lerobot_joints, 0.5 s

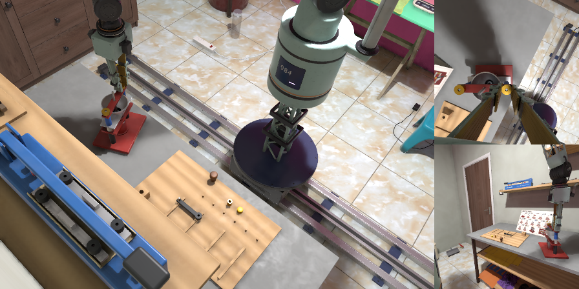R joints 32 46 105 0 29 40, 678 -412 217, 0 0 -100, -95 -30 0, 27. Torso joints 273. Camera 1284 482 1262, -49 -34 -80, -65 76 7
{"j1.pos": 32.4, "j2.pos": 45.7, "j3.pos": 104.9, "j4.pos": -0.1, "j5.pos": 29.1, "j6.pos": 40.1, "grip.pos": 15, "t1.pos": 273.2}

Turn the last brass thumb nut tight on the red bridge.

{"j1.pos": 32.6, "j2.pos": 45.7, "j3.pos": 105.0, "j4.pos": 0.4, "j5.pos": 29.0, "j6.pos": 79.3, "grip.pos": 10, "t1.pos": 273.2}
